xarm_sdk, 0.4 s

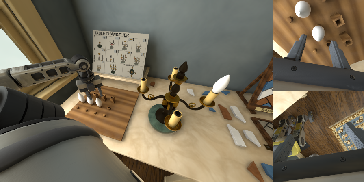R 250 -390 441, 0 0 -100, 0 -100 0, 110. L 261 464 115, 0 0 -100, 91 -42 0, 51. Base. Head 36 44. Camera 106 49 510, 58 43 -69, 59 -80 0
right.set_servo_cartesian([250.4, -389.9, 440.9, -180.0, -0.1, -0.1])
right.set_gripper_position(850)
left.set_servo_cartesian([261.3, 464.2, 115.1, 179.8, 0.0, 65.1])
left.set_gripper_position(394)
base.move(0.0, 0.0, 0.0)
head.move(36.5, 43.6)

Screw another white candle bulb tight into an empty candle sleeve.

left.set_servo_cartesian([261.4, 464.5, 66.8, 179.7, -0.1, 65.0])
